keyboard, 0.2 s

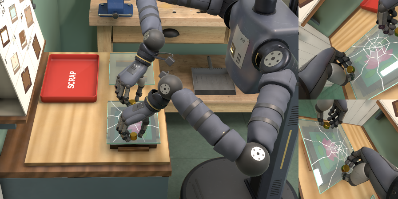R -25 1024 1383, 0 100 0, -75 0 -66, 24, tips 16 28 123, 21 69 125, 4 66 124, -12 63 122, -27 66 109. L -15 1023 1205, 0 100 -1, 100 0 -4, 24, tips 15 -28 124, 21 -68 126, 4 -67 125, -12 -62 122, -27 -64 109. Base. Camera 1092, 2 59 81, 100 -3 0

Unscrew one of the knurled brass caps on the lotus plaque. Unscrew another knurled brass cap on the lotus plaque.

R> e22 thumb -1 -1 0 index 0 -1 1 ring 0 2 0 little 0 2 0 L> e22 ring 0 -3 0 little 0 -3 0
